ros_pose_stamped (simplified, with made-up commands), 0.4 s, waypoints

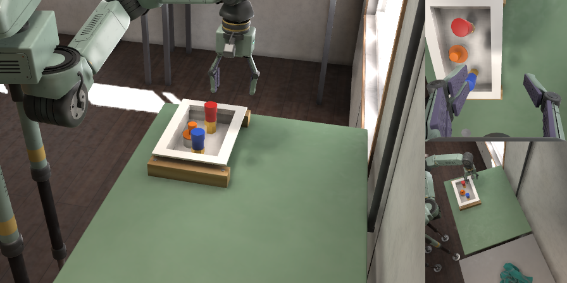R 631 101 195, 0 0 -100, 97 -25 0, 80. Base. Camera 555 -1062 827, 2 82 -57, 100 -2 1
pose: {position: {x: 0.6310, y: 0.1007, z: 0.1946}, orientation: {x: -0.790, y: -0.612, z: 0.001, w: 0.001}}
gripper: {position: 0.0796}
base: {forward: 0.0000, left: 0.0000, turn_left: 0.000}

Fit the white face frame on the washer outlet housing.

finished: true
